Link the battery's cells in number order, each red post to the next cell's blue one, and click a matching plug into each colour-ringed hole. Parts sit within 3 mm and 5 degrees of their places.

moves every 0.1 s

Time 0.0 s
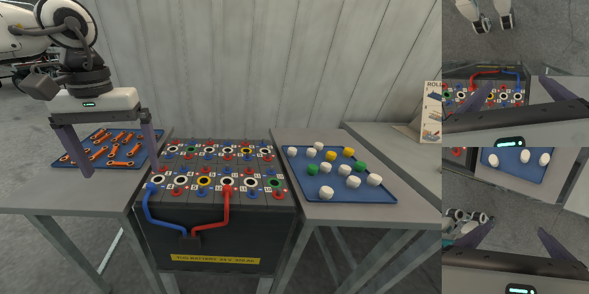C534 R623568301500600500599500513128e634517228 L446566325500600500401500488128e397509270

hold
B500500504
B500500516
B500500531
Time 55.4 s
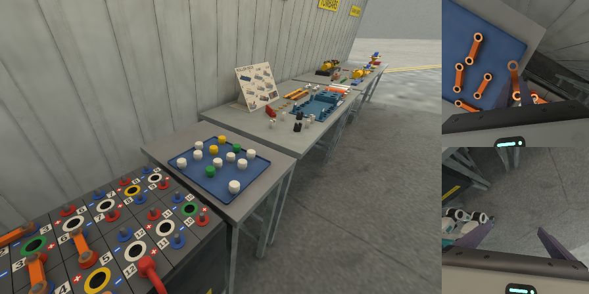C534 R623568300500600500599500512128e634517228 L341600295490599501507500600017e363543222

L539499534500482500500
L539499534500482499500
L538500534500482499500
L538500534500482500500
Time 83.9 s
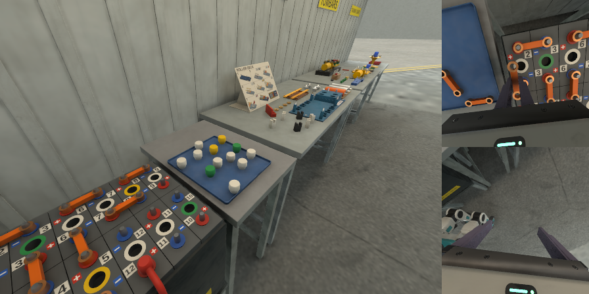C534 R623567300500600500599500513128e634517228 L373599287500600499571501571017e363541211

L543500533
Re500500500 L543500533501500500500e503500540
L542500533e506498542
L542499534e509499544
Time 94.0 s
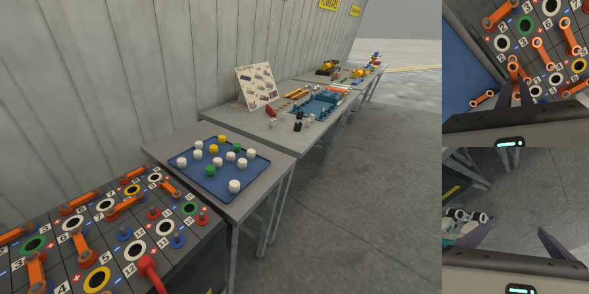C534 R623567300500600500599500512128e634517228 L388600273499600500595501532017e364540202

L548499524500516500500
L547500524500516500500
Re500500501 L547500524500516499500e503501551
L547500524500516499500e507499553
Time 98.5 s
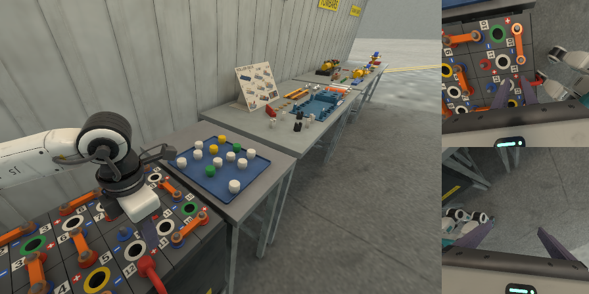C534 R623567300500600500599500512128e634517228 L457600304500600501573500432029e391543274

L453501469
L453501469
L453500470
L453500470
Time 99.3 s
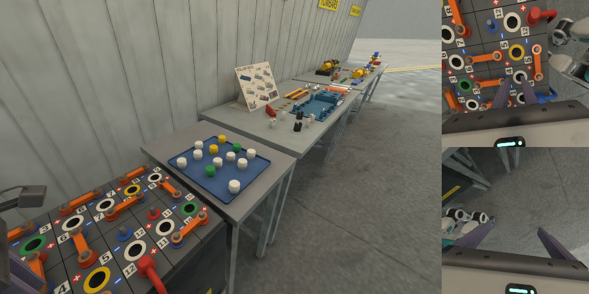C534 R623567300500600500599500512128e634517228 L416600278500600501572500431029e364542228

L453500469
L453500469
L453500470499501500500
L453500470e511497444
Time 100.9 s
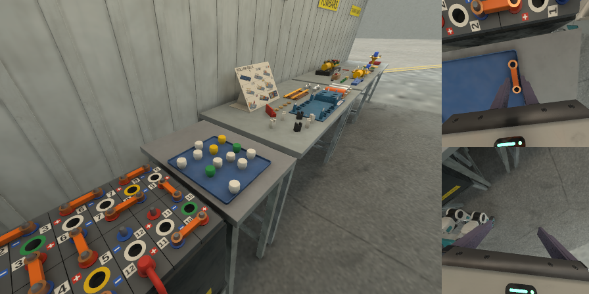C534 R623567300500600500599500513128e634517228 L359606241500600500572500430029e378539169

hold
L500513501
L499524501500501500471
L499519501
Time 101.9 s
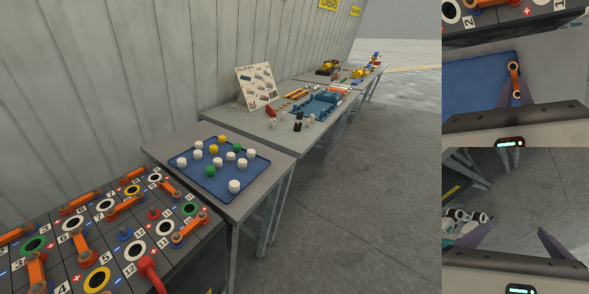C534 R623567300500600500599500512128e634517228 L358613242500600500571500430017e377538169

L500491500e500504500
L501481501
L506471506
L513466512
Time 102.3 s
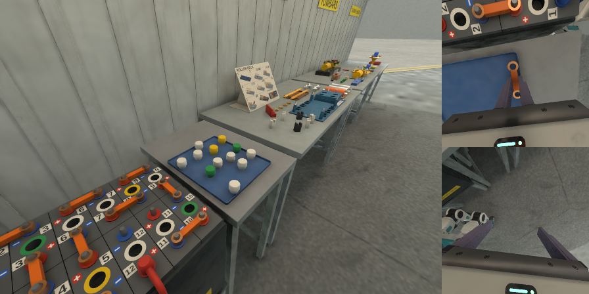C534 R623568300500600500599500513128e634517228 L360604243500600500571500430017e377539169

L524473522
L532484531
L536493535500499500500e481505534
L537498536
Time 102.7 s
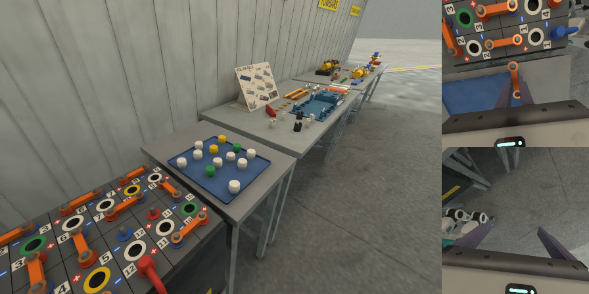C534 R623567300500600500599500513128e634517228 L374597256499600500572500430017e371539180

L537500536
L538500536
L538500536
L538500536
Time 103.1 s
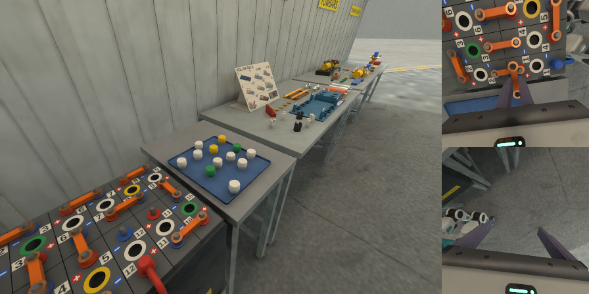C534 R623567300500600500599500512128e634517228 L391597272499600500572500430017e364540200

L537500536
L537500535
L537500535
L537500536
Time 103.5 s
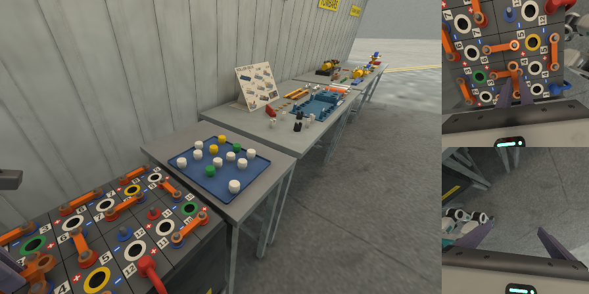C534 R623567300500600500599500513128e634517228 L407598287499600499572500430017e363542224

L537499536e511500554
L538499536
L538499536
L537500535500499499500
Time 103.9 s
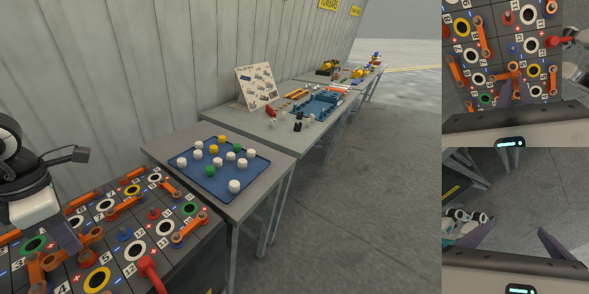C534 R623567300500600500599500512128e634517228 L424597303499600499572500431017e370543248

L537500535
L537500535501500500500
L535500533
L531500530
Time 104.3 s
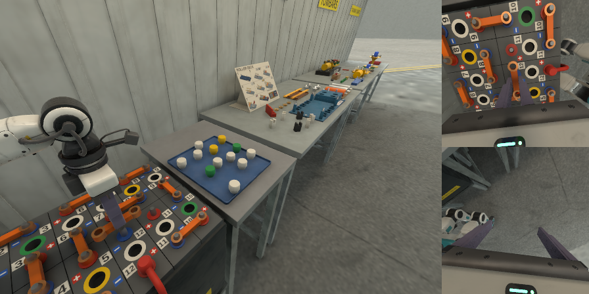C534 R623567300500600500599500512128e634517228 L439598317499600499572500431017e383543267

L523500523
L516501516
L508503508
L502505502
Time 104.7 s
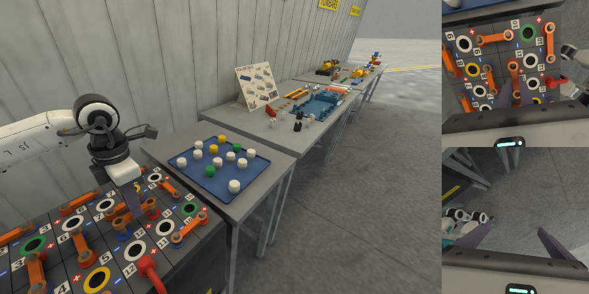C534 R623567300500600500599500513128e634517228 L445599323500600500572500431017e390543274

hold
hold
hold
L500503500
L499508500500499500500
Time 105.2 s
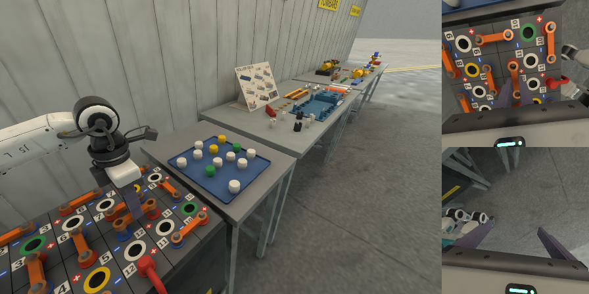C534 R623567300500600500599500512128e634517228 L445600323500600500572500431017e390544273

L499514500
L500517500
L500516500
L500513500500500500512
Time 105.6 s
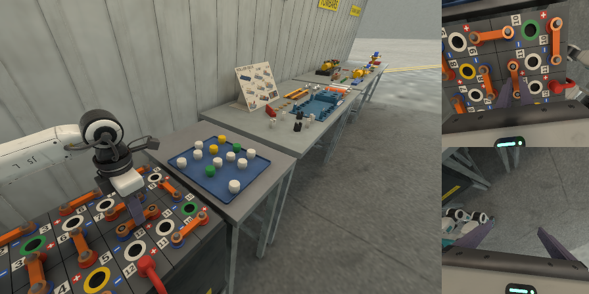C534 R623567300500600500599500513128e634517228 L445607323500600500573500431017e390547273

L500507500
L500502500
hold
hold
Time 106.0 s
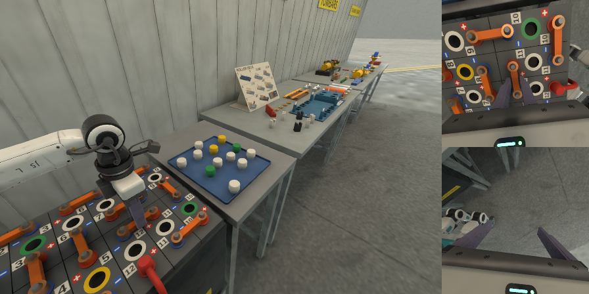C534 R623567300500600500599500513128e634517228 L445608323500600500573500431030e390548273

hold
hold
hold
L500492500
L500483500
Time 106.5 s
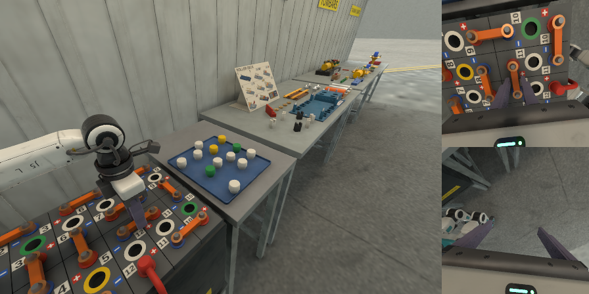C534 R623567300500600500599500513128e634517228 L445607323500600500573500432029e390547273

L500473501
L499466500
L494461501e499480499
L488461502e497479497
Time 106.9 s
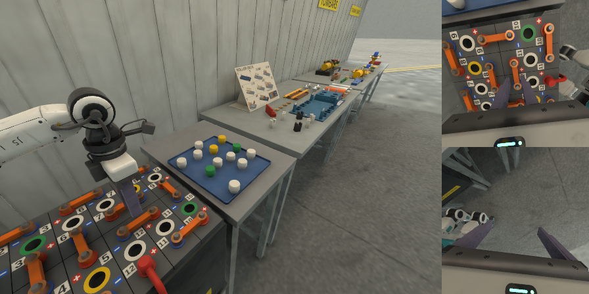C534 R623567300500600500599500512128e634517228 L444593323500600500573500431029e390541273

L478466503e493476492
L471474504e490478488
L469485504
L472494504
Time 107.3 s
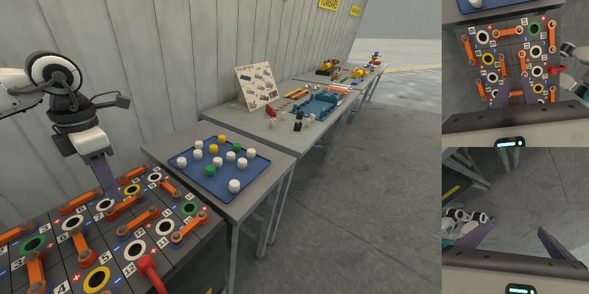C534 R623567300500600500599500512128e634517228 L433581325500600500573500432029e386532269

L479499503
L487500502
hold
hold
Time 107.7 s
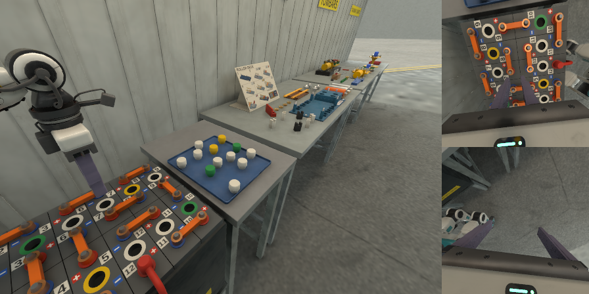C534 R623567300500600500599500512128e634517228 L426581326500600500573500432029e384533267

L500500500
hold
hold
B500500505
B500500514
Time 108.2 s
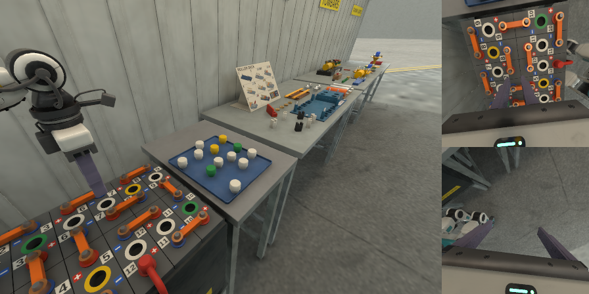C534 R623567300500600500599500512128e634517227 L426581326500600500573500431029e384533268

B500500524
R499500501 L499501499 B500500533
R499500501 B500500541
B500500550
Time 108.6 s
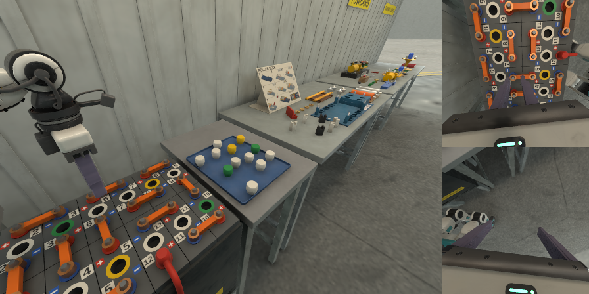C534 R623567301500600500599500513128e634517226 L426581326500600500573500432029e385533269

L499500500 B500500557
B500500564
R499500501 B500500570
B500500574
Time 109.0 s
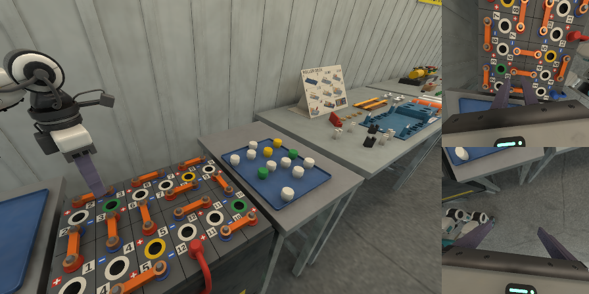C534 R623567301500600500599500513128e634517225 L426581326500600500573500432029e385533270

B500500577
L500500499 B500500580
B500500581
B500500581
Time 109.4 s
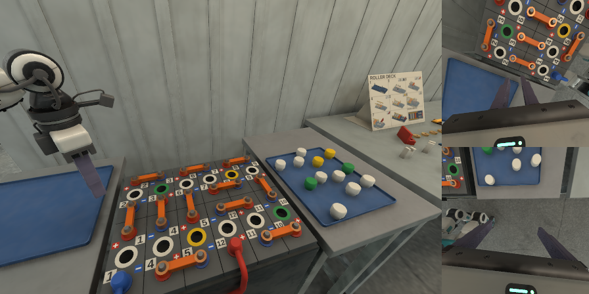C534 R623567301500600499599500512128e634517225 L426581325500600500573500432029e385533270

B500500579
B500500577
B500500573
B500500568
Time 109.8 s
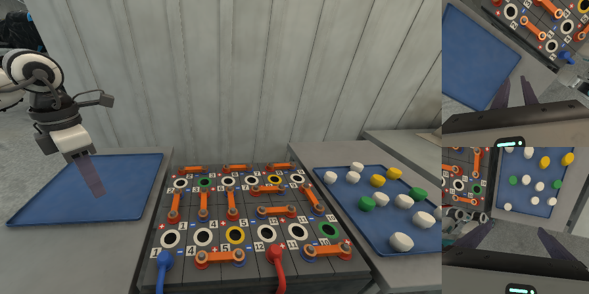C534 R623567301500600499599500512128e634517226 L426581326500600500573500432029e385533269

B500500562
B500500556
B500500548
R501500499 L501500501 B500500540
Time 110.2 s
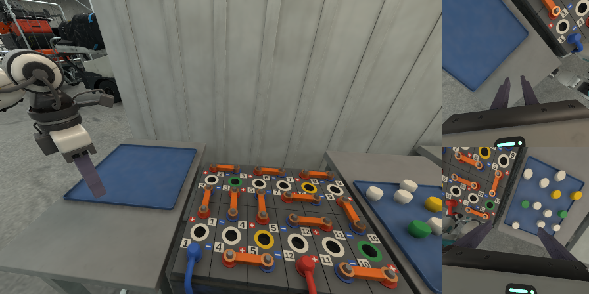C534 R623567301500600500599500513128e634517227 L426581326500600500573500432029e384533268

B500500531
B500500521
B500500512
R501500499 L501500500
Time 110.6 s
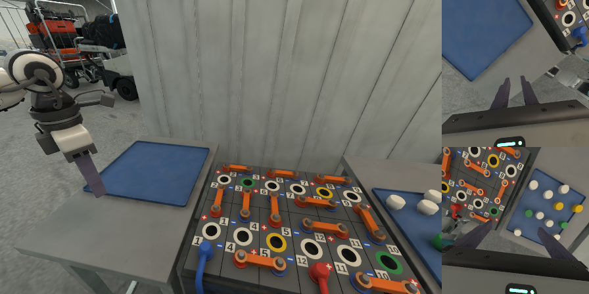C534 R623567301500600500599500513128e634517228 L426581326500600500573500432029e384533267

hold
hold
hold
hold
R506508498500500500460
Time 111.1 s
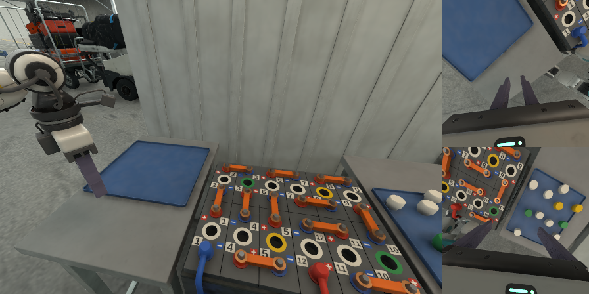C534 R623567300500600500599500513128e634517228 L426581326500600500573500432029e384533267

R513516496501501500460
R522525493502501500460
R529531491502501500500
R535534489503501500500
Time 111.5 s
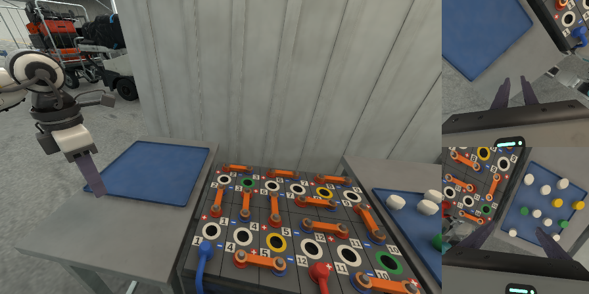C534 R632577298499600502599500511105e633517222 L426581326500600500573500432029e384533267

R540533488503501500460
R544529486503502500462
R545526486504502500500
R542525486503502499500
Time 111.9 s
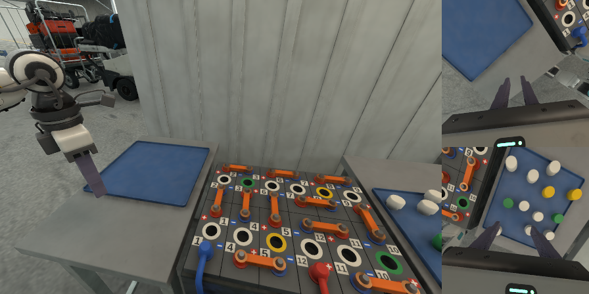C534 R650590292498600507600501509076e632517214 L426581326500600500573500432029e384533267

R537523488503502499500
R528519492
R519514494
R509510497
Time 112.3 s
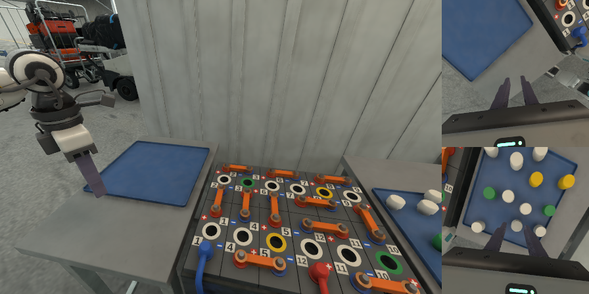C534 R663599288499600510600500507050e633520213 L426581326500600500573500432029e384533267

R502506500501500500500
R500503500
hold
hold
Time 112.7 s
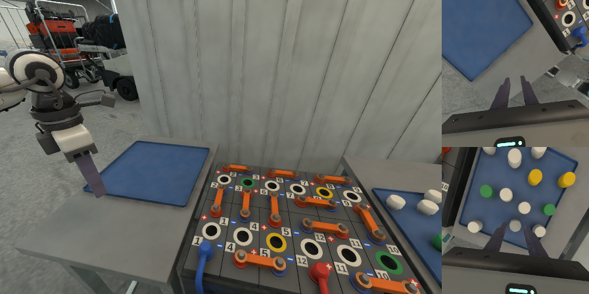C534 R663601287499599511600500507050e633520213 L426581326500600500573500432029e384533267

hold
R500516500
R500530499500500499460
R500525500500500500460
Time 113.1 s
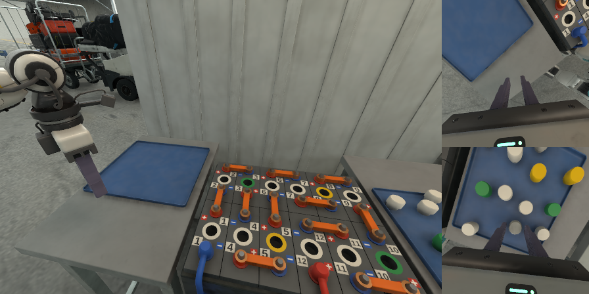C534 R663609287499599511600500508050e633521214 L426581326500600500573500431029e384533267

R500510500500500500460
R500502500
hold
R500501500500501500463
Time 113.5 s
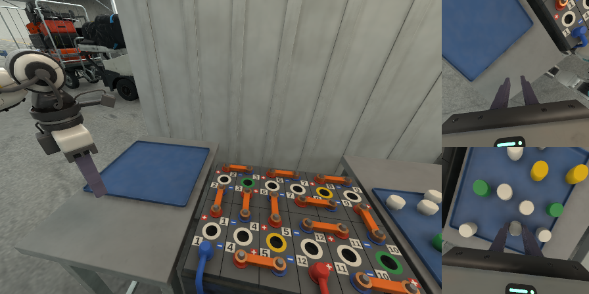C534 R663610287499599511600500507037e634522215 L426581326500600500573500432029e384533267

hold
hold
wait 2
R500491500
R499481500
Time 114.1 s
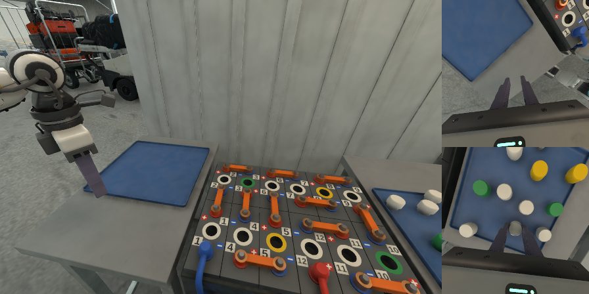C534 R663609287499599511600500507037e633521214 L426581326500600500573500432029e384533267

R493470503
R485466507
R472474514500501500500
R459486520500502500500
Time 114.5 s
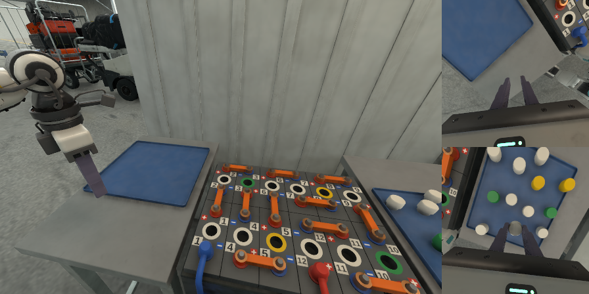C534 R657596291500599511600499506037e632518213 L426581326500600500573500432029e384533267

R453495523500502501500
R452499523500502501500
R452500524500502501500
R452500524500502501500
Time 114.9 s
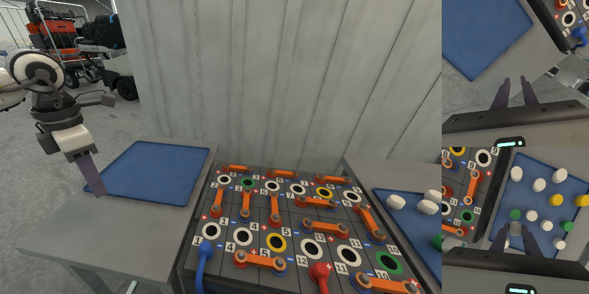C534 R636595301500599510600499503037e634519219 L426581326500600500573500432029e384533267

R452500523500503500500
R452500523
R452500523500502501500
R453501524500502501500
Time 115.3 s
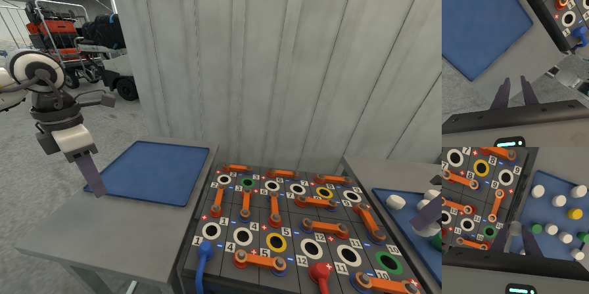C534 R615595311501599510600499499037e636528232 L426581326500600500573500432029e384533267

R453501524500502501500
R452500523500502501500
R452500523501503500500
R452501523e477537552
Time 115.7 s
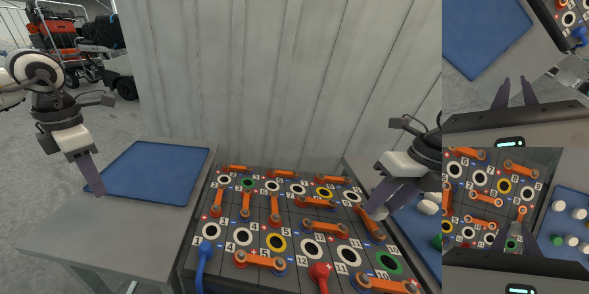C534 R595595321501599510600500495037e633551254 L426581326500600500573500432029e384533267

R452500523500502500500e475517549
R452500524500502501500e474505545
R451500524500502501500e474498541
R452500523501502501500e474491537
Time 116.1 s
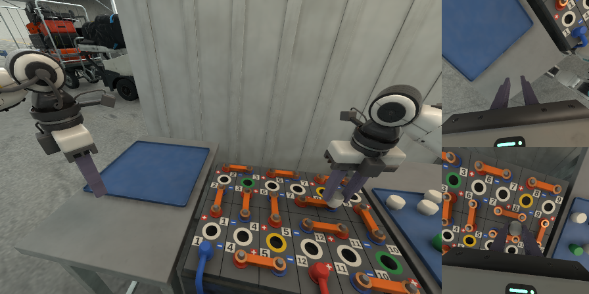C534 R574595331501600510600500492037e621555274 L426581326500600500573500432029e384533267

R452500523501502500500e473485535
R452500523501502501500e470486533
R452500523500502501500e467488531
R453501523500502501500e464490529
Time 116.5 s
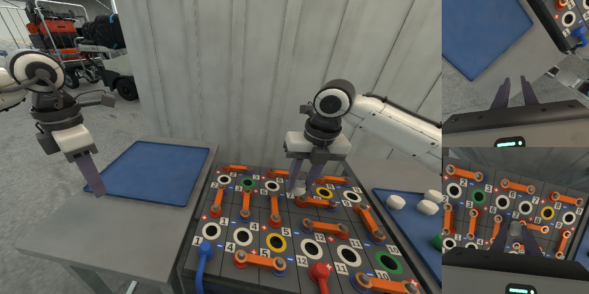C534 R553595342501600510599500489037e608550290 L426581326500600500573500432029e384533267

R453500523501502500500
R452500523501502500500
R452500523501502500500
R453500523501502501500
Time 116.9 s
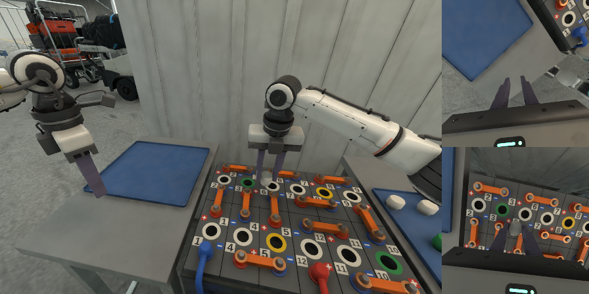C534 R533595352502600510599499485037e589548301 L426581326500600500573500432029e384533267

R453500523501502501500
R453501523
R455503522501502500500
R461506519
